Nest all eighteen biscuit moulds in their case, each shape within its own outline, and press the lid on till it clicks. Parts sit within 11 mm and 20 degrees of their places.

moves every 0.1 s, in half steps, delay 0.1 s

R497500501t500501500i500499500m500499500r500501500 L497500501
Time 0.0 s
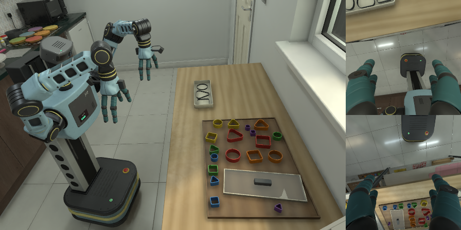C537 R438622432500600500525500597112t519434631i519566631m481566631r481434631e369594416 L460631521500600500475500403112t519566631i519434631m481434631r481566631e412596577

Rt500512500i500488500m500488500r500512500
hold
Rt500511499i500489499m500489499r500511499
Rt500511499i500490499m500490499r500510499
Rt500512500i500489500m500489500r500511500
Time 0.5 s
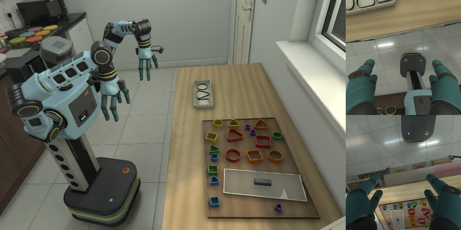C537 R438622432500600500525500597086t519449631i519552631m481552631r481448631e369594416 L460631521500600500475500403112t519566631i519434631m481434631r481566631e412596577

Rt500513500i500488500m500488500r500512500
Rt500513500i500488500m500488500r500512500
Rt500512500i500488500m500488500r500512500
Rt500512500i500488500m500488500r500512500
Rt500511500i500488500m500488500r500512500
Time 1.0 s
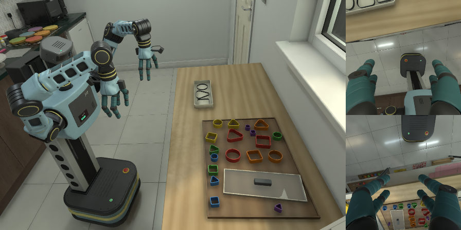C537 R438622432500600500525500597049t519469631i519535631m481535631r481465631e369594416 L460631521500600500475500403112t519566631i519434631m481434631r481566631e412596577

Rt500505500i500488500m500488500r500512500
Rt500504500i500495500m500495500r500505500
Rt500501500
Rt500509498i500489497m500489497r500511497
Rt500501499i500497499m500497499r500503499
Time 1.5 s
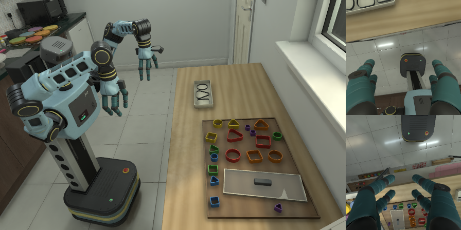C537 R438622432500600500525500597030t519477631i519524631m481524631r481476631e369594416 L460631521500600500475500403112t519566631i519434631m481434631r481566631e412596577

Rt500508498i500487497m500487497r500513497
Rt500497501i500503501m500503501r500497501
hold
hold
hold
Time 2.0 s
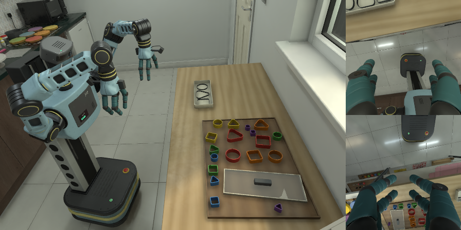C537 R438622432500600500525500597028t519478631i519522631m481522631r481478631e369594416 L460631521500600500475500403112t519566631i519434631m481434631r481566631e412596577

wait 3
R497498501
hold
R496498500
hold
hold
R497498501
hold
hold
L498498499
